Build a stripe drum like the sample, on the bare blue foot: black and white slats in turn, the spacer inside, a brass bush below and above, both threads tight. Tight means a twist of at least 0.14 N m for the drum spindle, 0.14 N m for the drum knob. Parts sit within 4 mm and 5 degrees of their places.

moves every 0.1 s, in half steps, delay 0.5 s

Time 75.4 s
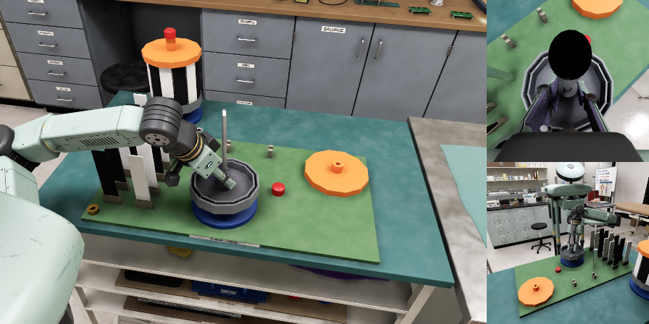C541 R494645406543584533562500421029e383624397

hold
hold
hold
R491494495
R482486488498498501500
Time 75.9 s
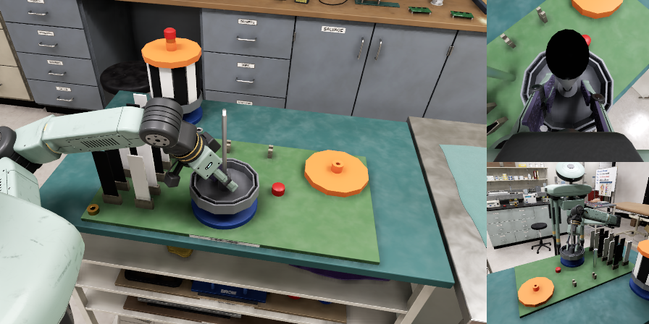C541 R494645406543584533562500421047e384625397

R469474485497494503500
R458466488492486508500
R454462509483466516500
R455462537471446524490
R461464561460428529500e545396498
R464466577451418528500e554392494
R472472580447416519500
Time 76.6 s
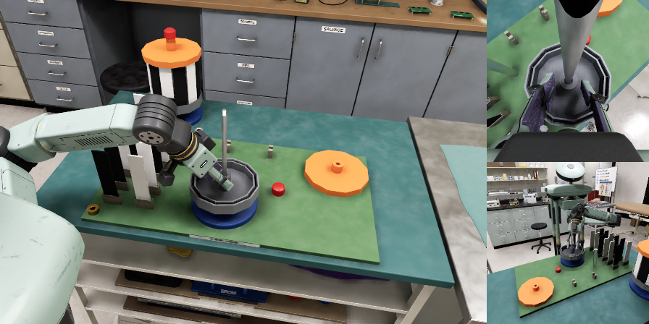C541 R489641404540585533564499423047e381621395

R479480581446414511500
R487490584443414504500
R495496579446418496500
R498500571453428488500
R500500559465442485500
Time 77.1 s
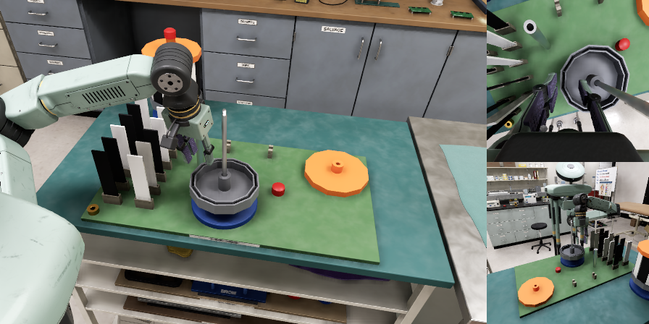C541 R479632417506599515596499471037e392599395

R501502541477458488500
R502500525488474492500
R500502511496488495500
hold
R500500500
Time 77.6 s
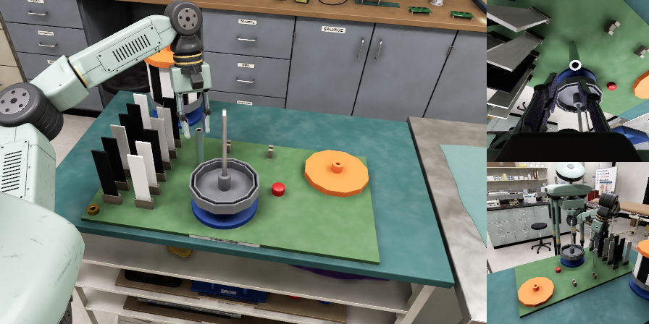C541 R476630437514594470590500543037e403603400

hold
hold
hold
R500508500
R500518500
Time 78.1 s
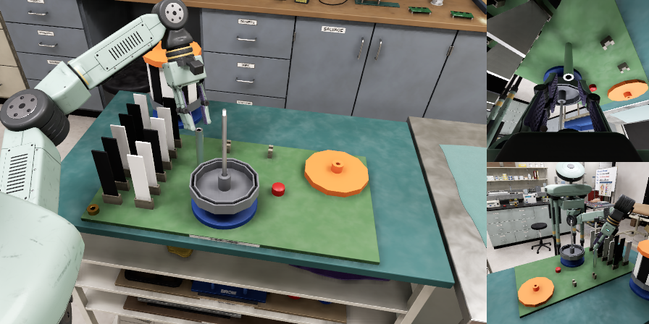C541 R476630441524590465582500558037e403605401

R500534500e488504499
R500546500e485500496
R500548500e486506498
R500542500
R501532502
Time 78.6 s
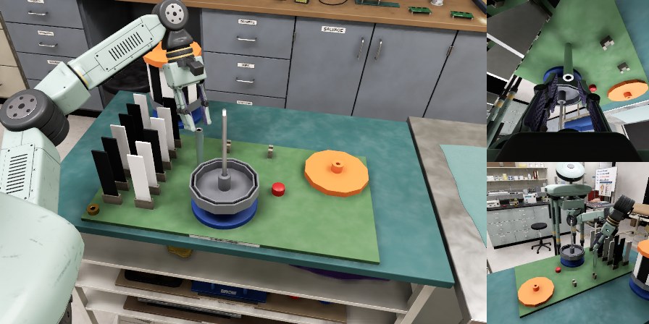C541 R477631441524591465582500557037e403606401

R500518500
R500508500
hold
hold
R500500500500500500464
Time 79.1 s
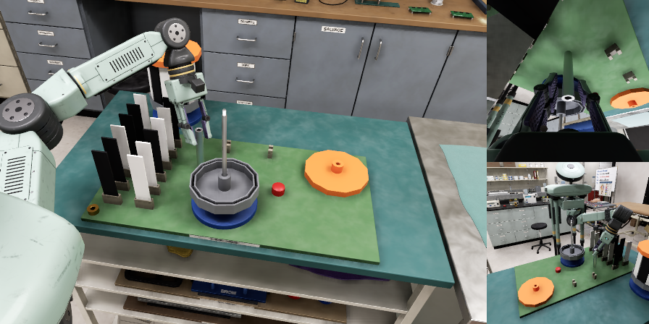C541 R477642441524591465582500557037e400608401

hold
hold
hold
hold
hold
hold
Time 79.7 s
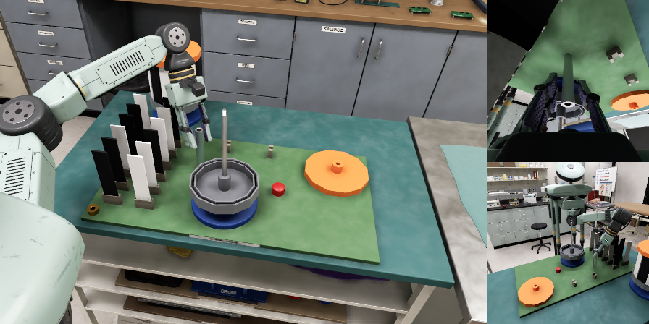C541 R477643441524591465582500557032e399609401

hold
hold
hold
R500490500
R500476500501500502500
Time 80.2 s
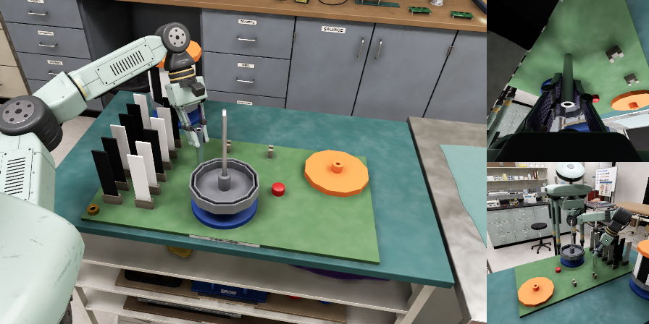C541 R477643441524591465582500557019e399609401

R503454497506500504500
R508436488512500508500
R515424474526500519500
R522416462539500529500
R530410454542494530500
R533406450533488525500e537424470
R532406453515478513500e541448480
R534402454499468498500e538460483
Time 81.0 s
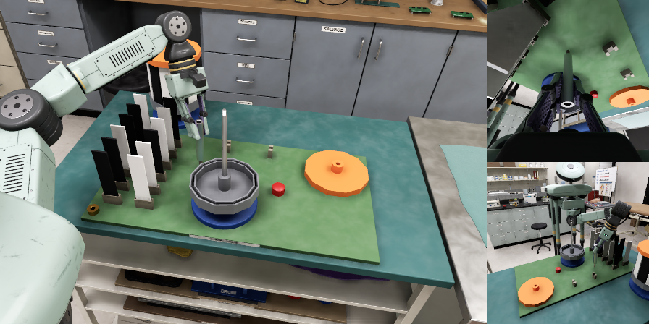C541 R478633440520594471582500558019e402599398

R532400458484458483500e528484494
R531398460475452469500e513494499
R532398464472448462500e493494494
R530398465476448460500e483500497
R523412459483454466500e475504498
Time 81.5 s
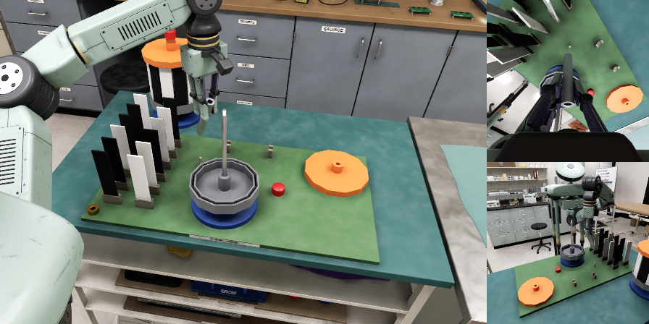C541 R486608428502600498574500567019e410580391

R515432456489460474500e471508498
R506454458495468485500e473500492
R497474464498480495500
R494492472499490503500
R493502479501496506500e500498500
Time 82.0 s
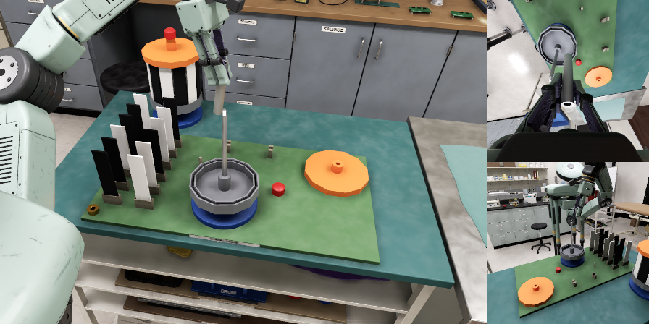C541 R494581417534593486538500593019e409579390

R493504490501500506500e504504505
hold
hold
hold
R503502501
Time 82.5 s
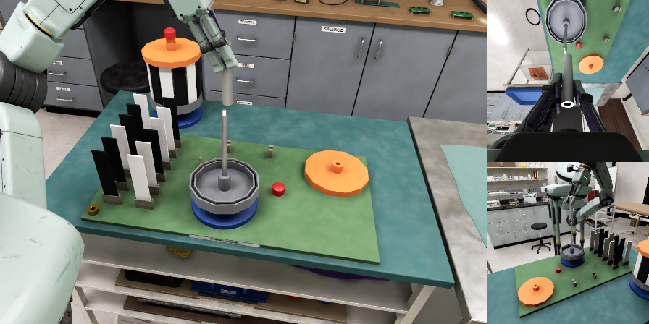C541 R495573407544590492517500598019e405578388

R503504501
R502506499500498500500
R500510500
R500518500
R500524500
R500522500
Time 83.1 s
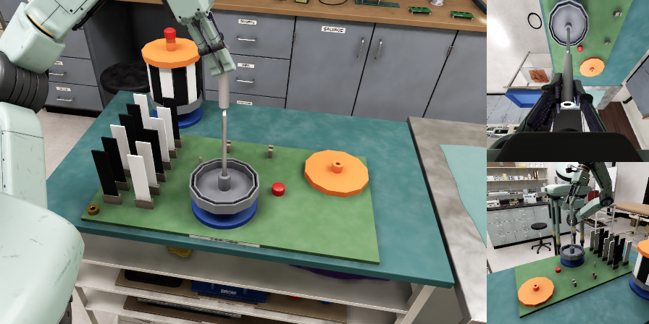C541 R494574407542590492518500598019e405579389

R498514501
hold
hold
hold
R500510500
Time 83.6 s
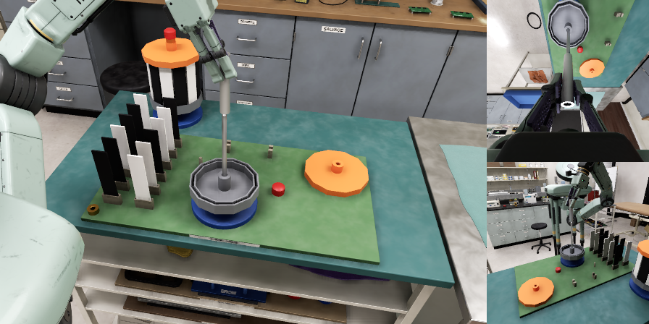C541 R494578407542590493517500599019e403581389

R500524500
R500544500
R500562500
R500572500
R500578500
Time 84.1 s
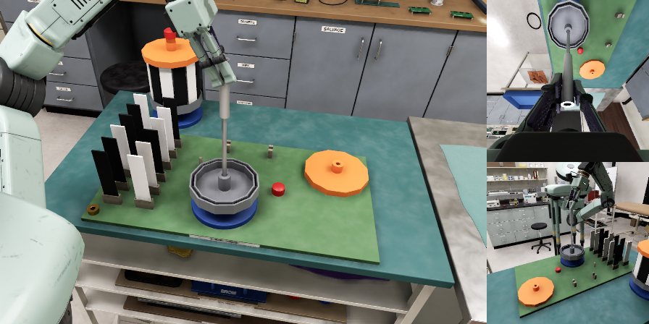C541 R494579407542591492517500599019e402582390

R500576500
R500580500
R500576500
R500572500
R500560500
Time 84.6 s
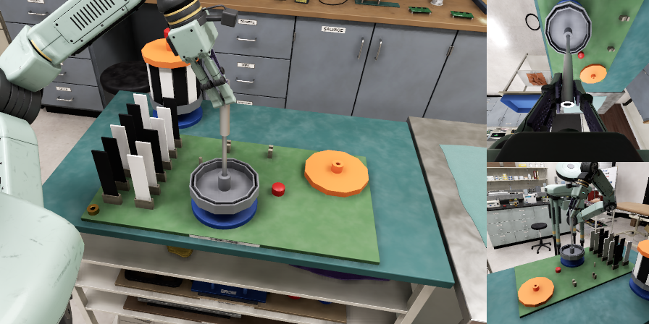C541 R494594407542591493517500599019e396591393

R500544500
R500528500
R500514500
hold
hold
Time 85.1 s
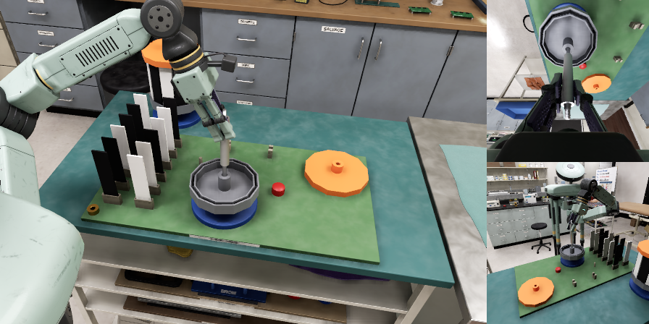C541 R494614407542590493517500599019e390601395

R500502500501500502517
hold
hold
hold
R500500500
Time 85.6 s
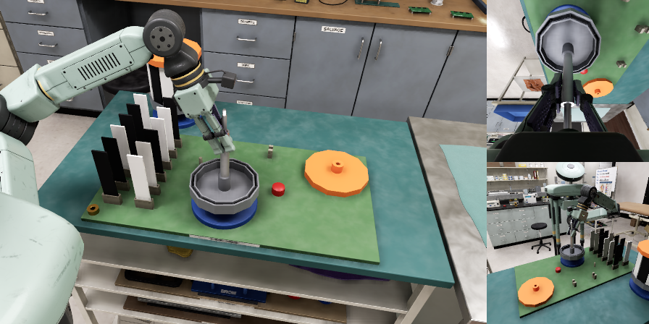C541 R494619407542590493517500599019e389603395

hold
hold
hold
R490494502
R477486503
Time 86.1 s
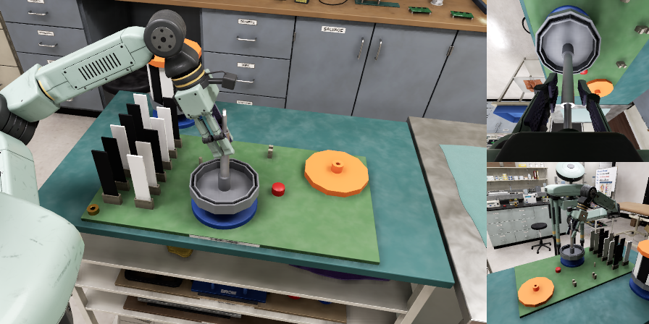C541 R494619407541591493517500599037e389603395

R452478506501500502500
R432476504501500508500
R410488498504500518500
R393502491503500527484
R383514484505500535500
R383522482506498539500
R394522483505498537500
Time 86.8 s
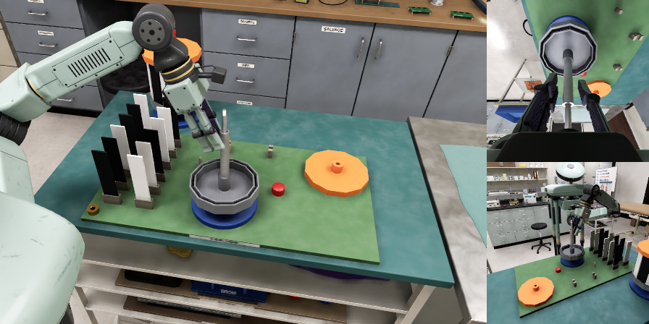C541 R485616408539592493517500599037e384602392

R413518486503500531500
R435512492502500525500e478480470
R460508494503500516500e486476473
R481504497e493482484
R495502498499500503500
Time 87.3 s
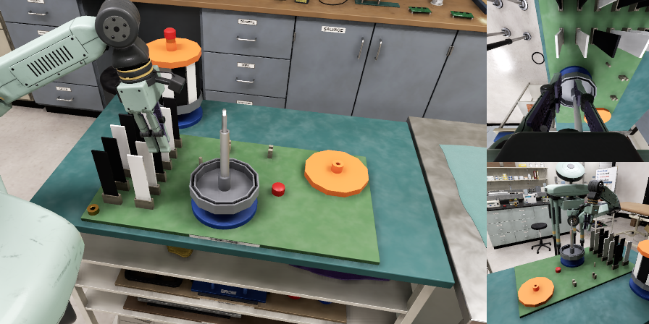C541 R457619404513599499516499599021e371598382

R500500500
hold
hold
R500506500
R500514500
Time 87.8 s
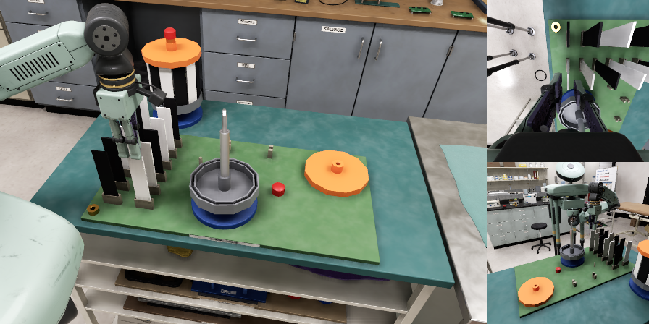C541 R447621403500600500516500599021e367594376

R500528500
R501538502
R503540501
R502534499
R500522500
R500516500
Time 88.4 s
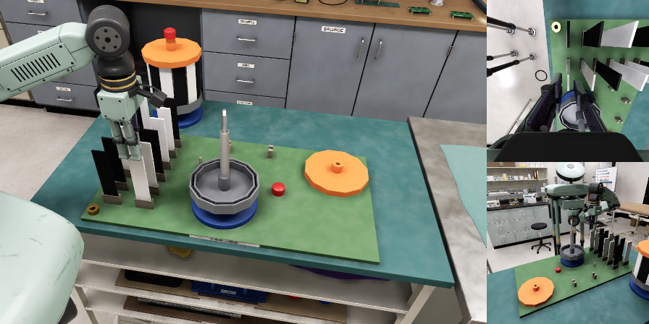C541 R447623403500600500516500599021e367595377

hold
hold
hold
R500500500501500502480
hold
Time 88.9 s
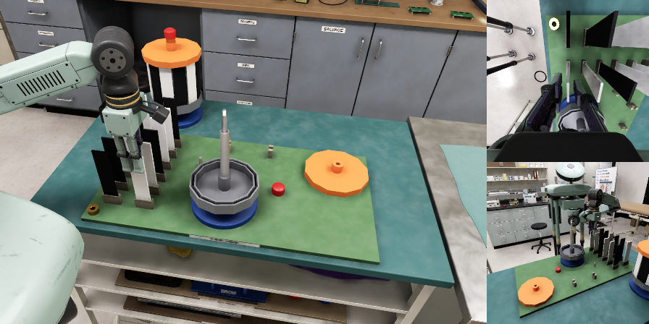C541 R447631403500600500516500599021e365599377

R500500500500500500500
hold
hold
hold
hold
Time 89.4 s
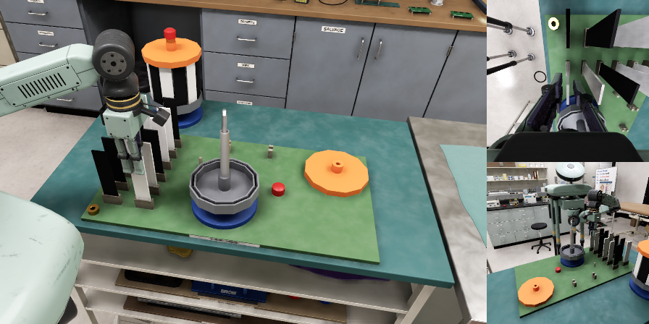C541 R447632403499600500516500599013e366599377

hold
R500488500
R500474500
R500450500
R502432499
R508426499500506500500
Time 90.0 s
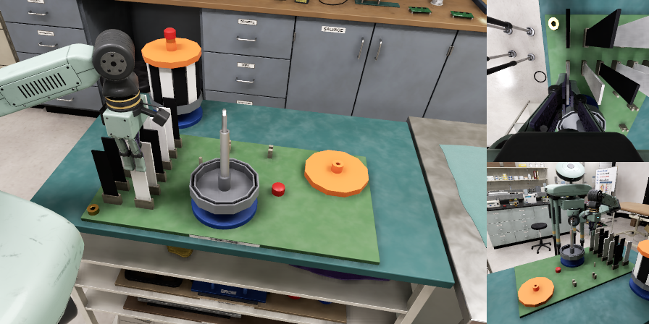C541 R447632403500600500516500599003e365599377

R520428496500514500500
R540444491500532500500
R559460485501550502500
R581482480500568500500
R592494477500580500500
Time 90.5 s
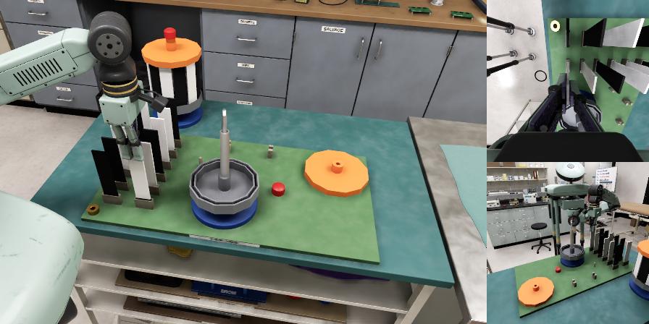C541 R447620403500600500516500599003e369593377

R587502479500574500500
R571502482500558500500e566506534
R549502487499542498500e544502520
R529502492499526498500
R514500496499512498500
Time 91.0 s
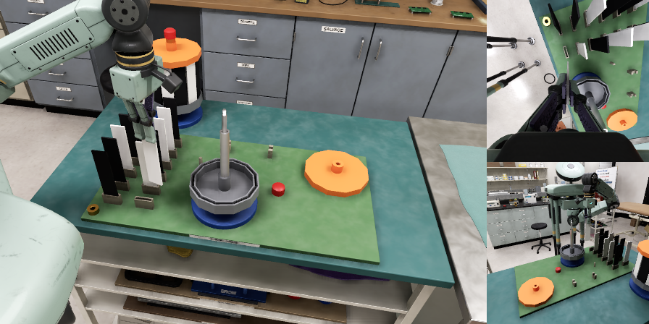C541 R462609399500600500556500583003e386590388

hold
hold
hold
R504502505
R510502509503498501500
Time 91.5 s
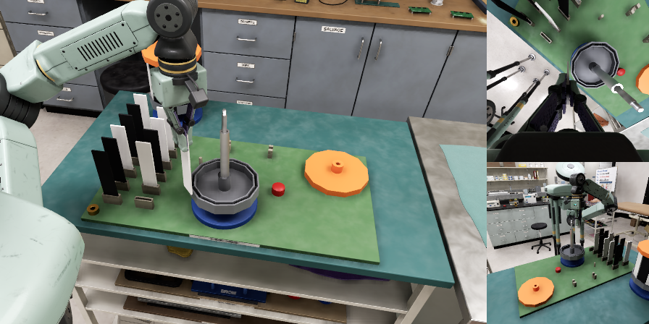C541 R476609395500600500585500553003e397591393

R515502509
R514502507
R508504503
R501508502
R500516500
R500524500
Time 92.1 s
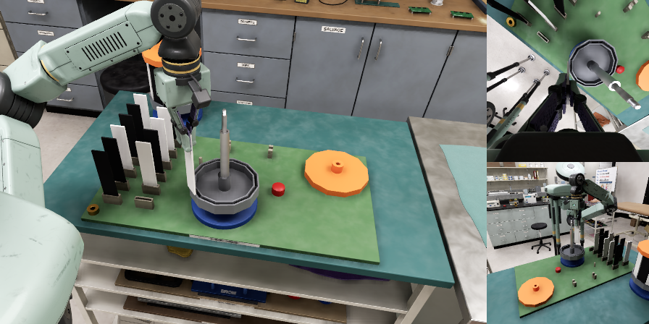C541 R478610396499600501585500553003e399590394

R500528500
R500526500
R500520500e490502498
R500512500e490490491
Re492490492
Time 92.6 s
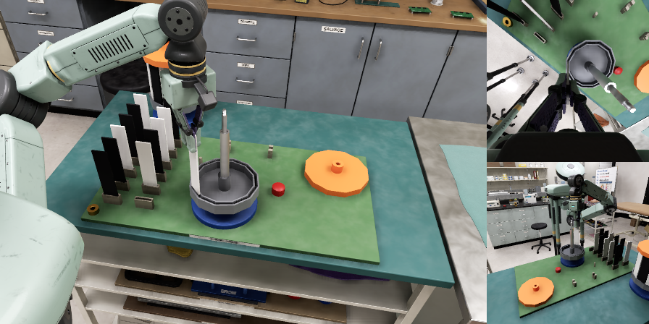C541 R479612397500600501585500553003e399592395

hold
hold
hold
R500502500500500500512
hold
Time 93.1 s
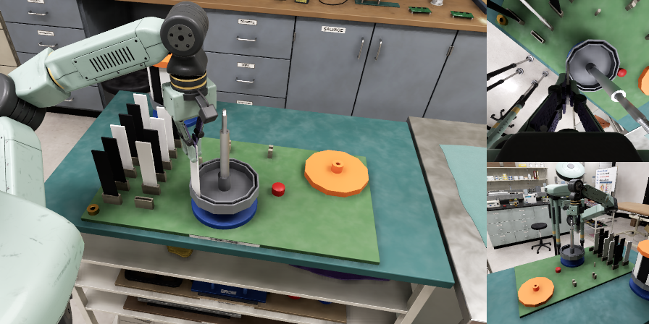C541 R479617397500600501585500553003e397592394

hold
hold
hold
hold
hold
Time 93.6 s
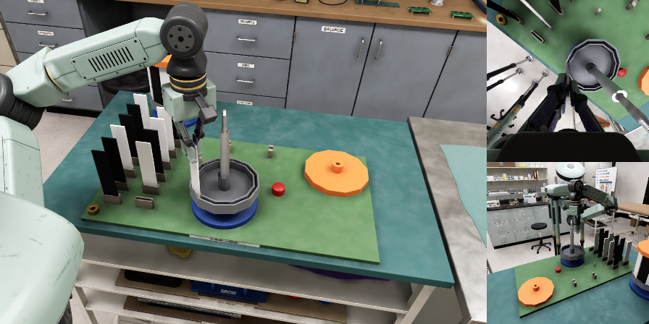C541 R479618397500600501585500553013e396592394

hold
R500488500
R500472500
R493452499497496497500
R482442499491492495500
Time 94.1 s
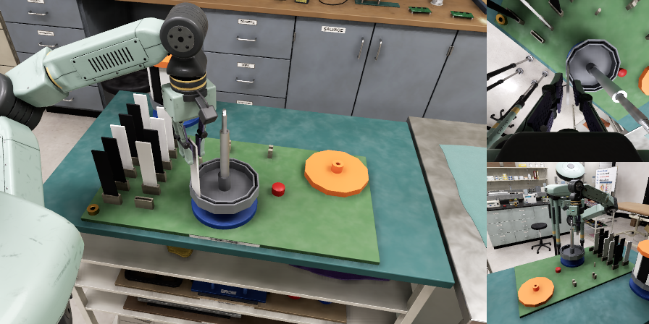C541 R479618397500600501585500553018e396592394

R460448498484480489500
R437468497480470485503
R414496503482460484503
R399516510489452490503e386520441
R396532518498452501500e392498419
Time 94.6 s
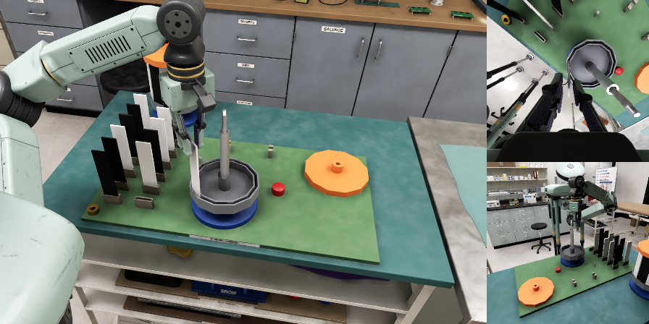C541 R478609397502600498583500556018e396589392

R394540523505452511500e407494419
R396546526507452516500
R398546527507452516500
R413538521505460515500
R427530517504466514500
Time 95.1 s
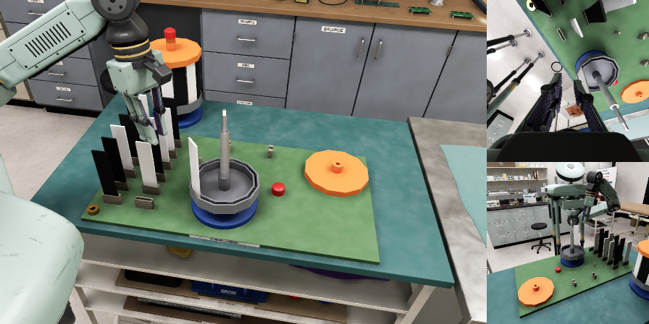C541 R455608399514599491557500582021e372593380

R451522513503478512500
R469514509501486508500
R486506504
hold
hold
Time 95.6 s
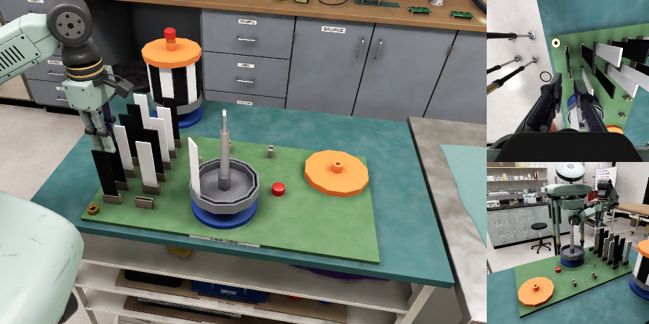C541 R431619405504600499522500598021e357595365

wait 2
R500506500500498500500
R500514500
R500528500
R502538499
R502540499
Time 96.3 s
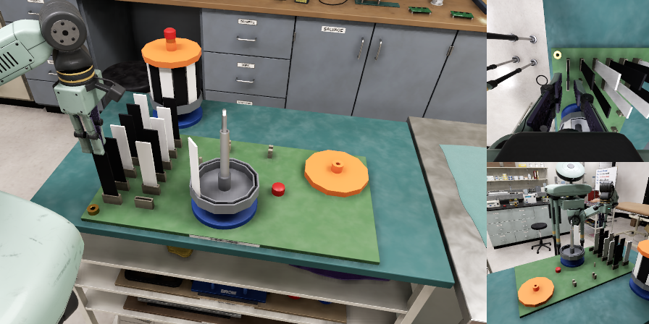C541 R427621406500600500516500599021e356595363

R501534502
R500524500
R500516500
hold
hold
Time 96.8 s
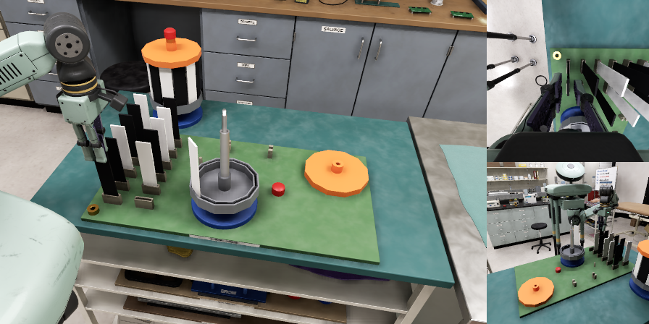C541 R427628406500600500515500599021e354598363

hold
R502500499500500500479
hold
R500500500
hold
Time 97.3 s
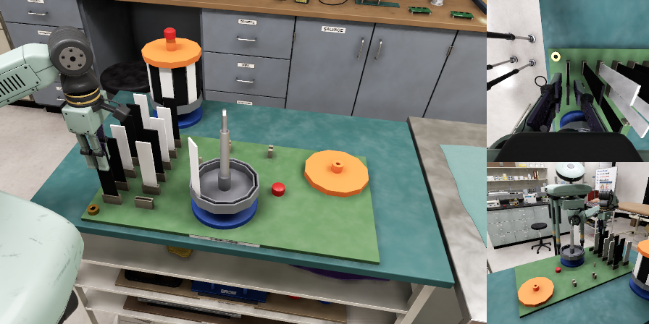C541 R427632406500600500515500599021e353600363

hold
hold
hold
hold
hold
hold
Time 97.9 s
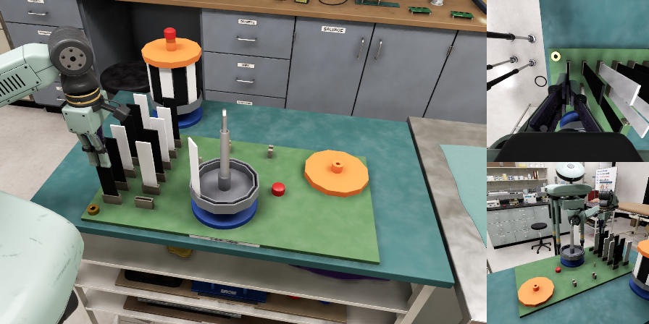C541 R427632406500600500515500599004e353600363

R500486500
R500470500
R500444500
R502426499
R511418495500502500500e526452499
R526426489500506500500e530452504
R549446478500512500500
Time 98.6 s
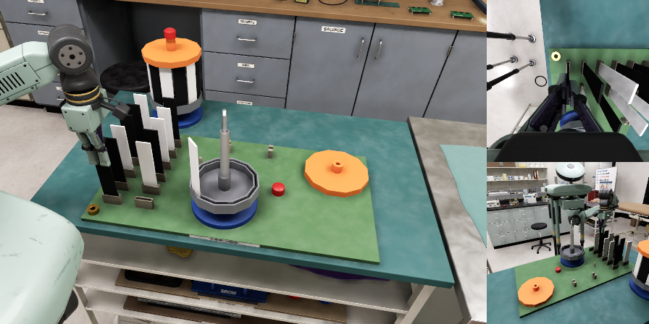C541 R427629406500600500515500599003e354599363

R571468468500516500500
R594484461500520500500
R607494455500524500500
R612500451500524500500
R611502453499522498500e574480548
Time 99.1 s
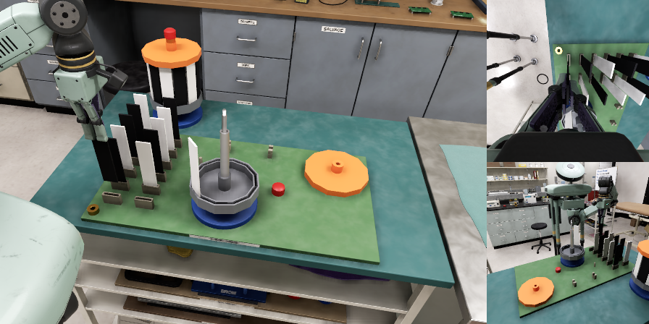C541 R433611403500600500519500598003e361588364

R609502460499516498500e584494561
R607502470499510498500e594510570
R599504480499506498500e590506556
R581504490499504498500e574496533
R554502498501506497500e549500522
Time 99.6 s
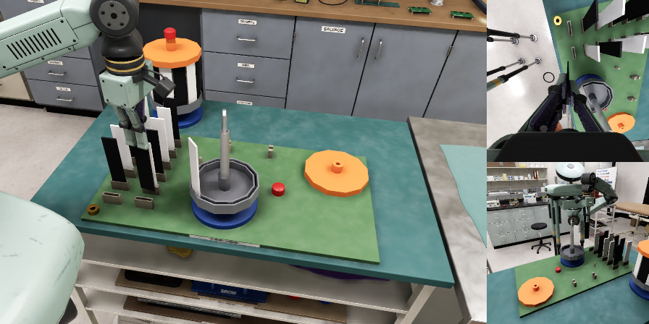C541 R460609392499600500539500592003e378580375

R532502503501508497500e533510520
R515504504e517512514
hold
R500500500
hold
